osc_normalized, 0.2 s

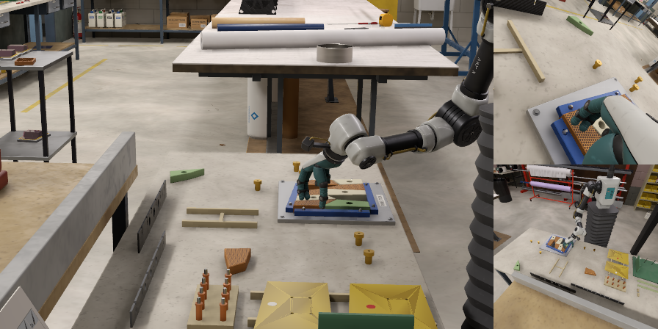R 333 -473 843, 5 0 -100, 0 -100 0, 65, tips 15 7 125, 24 87 125, 6 87 125, -10 40 66, -21 39 59. Base. Camera 1420 1152 1473, -46 -84 -27, -88 48 1

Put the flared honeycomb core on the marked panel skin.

[0.265, 0.140, 0.000, -0.008, 0.016, 0.229, -0.35, 0.000, 0.000, 0.000, 0.000, 0.000, 0.000, 0.000, 0.000, 0.000, 0.000, 0.000, 0.000, 0.000, 0.000, 0.000, 0.000, 0.000, 0.000]
